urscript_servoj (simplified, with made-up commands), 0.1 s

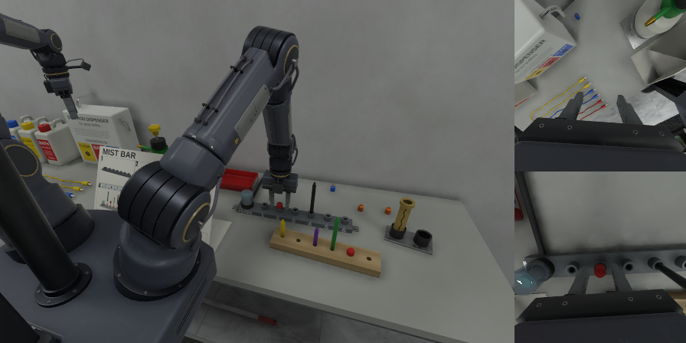R joints 7 52 -12 95 -20 30 1, 483 -294 51, 1 0 -100, 3 -100 0, 41. L joints 21 17 -2 82 -18 74 -59, 439 442 337, 0 -1 -100, -64 -77 1, 63. Torso joints 567. Base. Camera -203 -443 613, 81 27 -52, 30 -95 -3
right: servoj([0.1228, 0.9000, -0.2072, 1.6638, -0.3542, 0.5216, 0.0232])
right: rq_move(159)
left: servoj([0.3716, 0.3006, -0.0321, 1.4285, -0.3203, 1.2885, -1.0279])
left: rq_move(109)
set_torso([0.567])
set_base([0.000, 0.000, 0.0000])

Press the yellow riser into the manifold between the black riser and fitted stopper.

right: servoj([0.1122, 0.8519, -0.2048, 1.6810, -0.3514, 0.5548, 0.0189])
left: servoj([0.3718, 0.3000, -0.0322, 1.4295, -0.3203, 1.2880, -1.0281])
set_base([0.000, 0.000, 0.0004])
